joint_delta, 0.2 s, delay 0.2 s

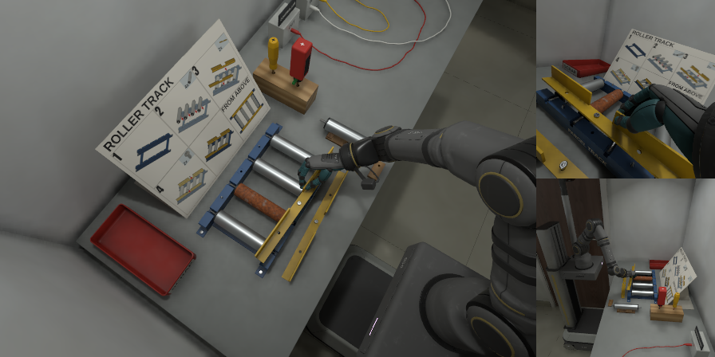R joints 27 35 -10 117 -93 -58 71, 458 -85 103, 7 51 -86, 97 18 19, 0, tips 15 34 104, 19 47 105, 5 42 105. Torso joints 557. Base. Camera 402 176 813, 19 -30 -94, -84 -54 0

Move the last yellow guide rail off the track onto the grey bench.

R572453449644428409355500t503528484i498486494m498485491 B500500500
